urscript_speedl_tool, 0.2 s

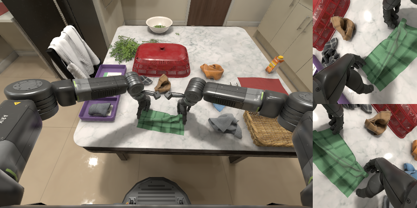R 131 606 365, 3 91 -42, -8 42 90, 69, tips 15 5 124, 21 89 125, 4 89 125, -13 90 121, -28 91 109. L -72 609 395, -17 91 -38, -38 -42 -82, 69, tips 15 -5 124, 21 -89 126, 4 -89 126, -13 -89 122, -28 -92 108. Base. Head 0 52. Camera 642, 0 80 60, 100 0 0

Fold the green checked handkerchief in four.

speedl(in_tool([-0.004, 0.010, -0.007, -0.33, 0.02, 0.10]), a=5) # right
rq_move(93) # right
set_thumb([0.000, 0.024, 0.000]) # right
set_index([0.000, -0.018, 0.000]) # right
set_middle([0.005, -0.011, 0.000]) # right
set_ring([0.000, -0.016, 0.000]) # right
set_little([0.000, -0.013, 0.002]) # right
speedl(in_tool([-0.003, 0.023, 0.003, 0.31, 0.04, -0.07]), a=5) # left
rq_move(96) # left
set_thumb([-0.001, -0.031, 0.000]) # left
set_index([-0.002, 0.019, 0.000]) # left
set_middle([0.000, 0.016, 0.000]) # left
set_ring([0.000, 0.016, 0.000]) # left
set_little([0.000, 0.015, 0.003]) # left
set_base([0.000, 0.000, 0.00])
set_head([0.00, 0.00])
